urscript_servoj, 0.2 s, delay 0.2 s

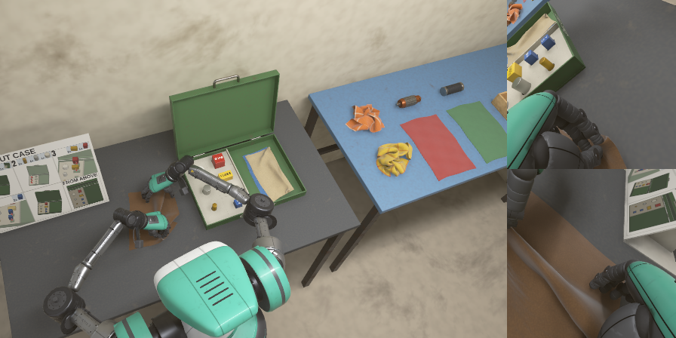R joints 73 32 -64 67 -88 66 134, 605 -110 17, -1 0 -100, 32 95 0, 88, tips 15 -3 125, 21 98 126, 4 102 126, -13 99 122, -28 99 105. L joints 76 30 -76 94 96 -66 -43, 448 -32 36, -1 0 -100, 17 99 0, 0, tips 16 -45 122, 21 -58 126, 4 -55 124, -12 -52 122, -28 -53 109. Torso joints 240. Base. Camera -244 205 1637, 40 -37 -83, -53 -84 12
servoj([1.2689, 0.5612, -1.1220, 1.1762, -1.5290, 1.1468, 2.3326]) # right
rq_move(22) # right
set_thumb([0.015, -0.003, 0.125]) # right
set_index([0.021, 0.098, 0.126]) # right
set_middle([0.004, 0.102, 0.126]) # right
set_ring([-0.013, 0.099, 0.122]) # right
set_little([-0.028, 0.099, 0.105]) # right
servoj([1.3347, 0.5221, -1.3331, 1.6419, 1.6835, -1.1469, -0.7433]) # left
rq_move(255) # left
set_thumb([0.016, -0.045, 0.122]) # left
set_index([0.021, -0.058, 0.126]) # left
set_middle([0.004, -0.055, 0.124]) # left
set_ring([-0.012, -0.052, 0.122]) # left
set_little([-0.028, -0.053, 0.109]) # left
set_torso([0.240])
set_base([0.000, 0.000, 0.0000])

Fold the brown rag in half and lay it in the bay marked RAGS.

servoj([1.2717, 0.5491, -1.1238, 1.1633, -1.5312, 1.1448, 2.3308]) # right
rq_move(44) # right
set_thumb([0.015, 0.000, 0.125]) # right
set_index([0.021, 0.093, 0.126]) # right
set_middle([0.004, 0.095, 0.126]) # right
set_ring([-0.013, 0.092, 0.122]) # right
set_little([-0.028, 0.095, 0.107]) # right
set_thumb([0.017, -0.054, 0.119]) # left
set_index([0.020, -0.048, 0.122]) # left
set_middle([0.004, -0.053, 0.123]) # left
set_ring([-0.012, -0.052, 0.121]) # left
set_base([0.000, 0.000, 0.0003])
